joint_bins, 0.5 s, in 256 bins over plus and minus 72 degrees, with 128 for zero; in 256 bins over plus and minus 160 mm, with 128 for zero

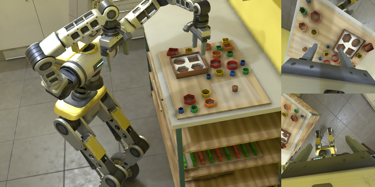R joints 160 28 -115 87 -31 107 -126, 315 -132 417, 0 0 -100, 0 -100 0, 110. L joints 137 55 -127 90 -60 95 -99, 435 327 219, -5 -8 -100, -80 59 -1, 70. Torso joints 335. Base. Camera 1130 -1105 1247, -47 63 -62, 85 52 -11

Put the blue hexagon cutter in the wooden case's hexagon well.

128 128 128 128 128 128 128 255 117 174 136 139 102 126 179 124 129 128 128 128
